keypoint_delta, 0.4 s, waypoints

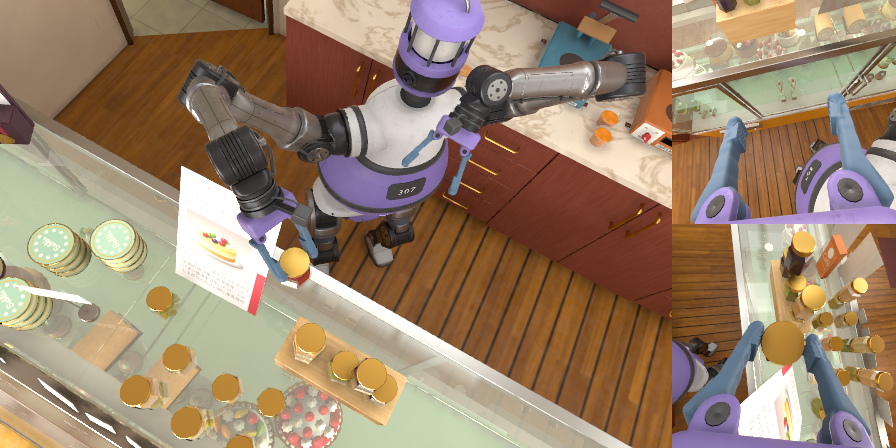R 2 747 240, 41 77 -48, -75 -1 -66, 50. L 283 851 472, -41 68 -61, -87 -8 49, 100. Camera 2248, 9 92 38, 100 -10 0

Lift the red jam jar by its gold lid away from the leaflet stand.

R563540562489500487499500505 L504535505467459521437461479
